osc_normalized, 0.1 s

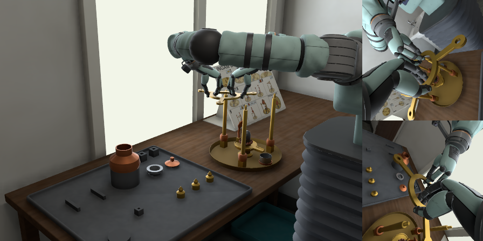R 407 114 280, 4 2 -100, 85 53 5, 8, tips 13 29 104, 20 49 105, 5 51 105. L 479 173 282, 9 -11 -99, 59 81 -4, 7, tips 13 -31 104, 20 -49 106, 5 -53 105. Base. Camera -377 1195 698, 65 -67 -36, -72 -70 0

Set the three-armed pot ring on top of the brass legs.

[0.000, -0.022, -0.001, 0.000, 0.000, 0.000, 1.00, 0.000, 0.000, 0.000, 0.000, 0.000, 0.000, 0.000, 0.000, 0.000, 0.000, -0.021, -0.001, 0.000, 0.000, 0.000, 1.00, 0.000, 0.000, 0.000, 0.000, 0.000, 0.000, 0.000, 0.000, 0.000, 0.000, 0.000, 0.000]
